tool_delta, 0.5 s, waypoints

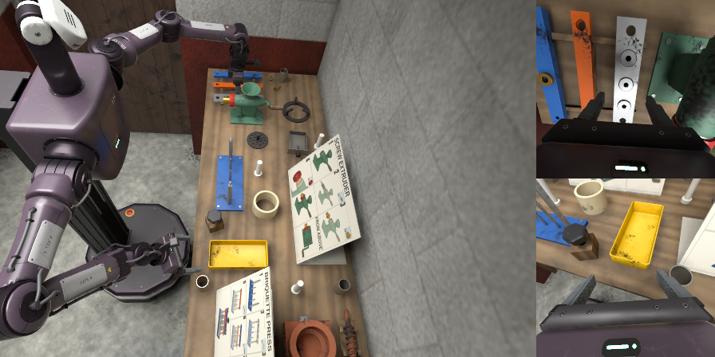R -133 1085 382, 64 71 29, 41 0 -91, 110. L -21 1081 1212, 1 100 0, 9 0 -100, 74. Base. Camera 1162, 10 83 54, 99 -12 0

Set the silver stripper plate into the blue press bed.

R500500500 L500499545500499500500 B500500500
